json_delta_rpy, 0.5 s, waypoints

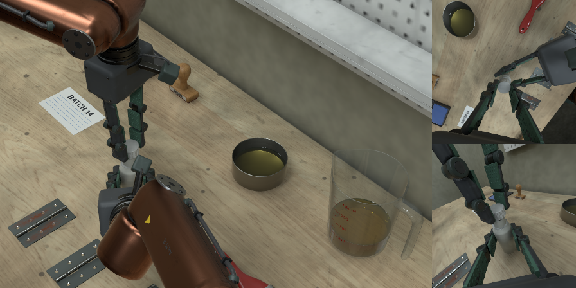R 649 100 60, 52 74 -42, 82 -58 0, 36. L 650 101 137, 0 0 -100, -98 -21 0, 30. Camera 186 -623 950, 48 53 -69, 74 -67 1

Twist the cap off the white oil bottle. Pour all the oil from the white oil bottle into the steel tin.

{"right": {"position": {"x": 0.0, "y": -0.5, "z": 1.9}, "rotation": {"roll": 0.0, "pitch": 0.1, "yaw": -0.1}, "grip": 0.18}, "left": {"position": {"x": -0.7, "y": 1.7, "z": 8.2}, "rotation": {"roll": 0.0, "pitch": 0.1, "yaw": -0.2}, "grip": 0.13}}
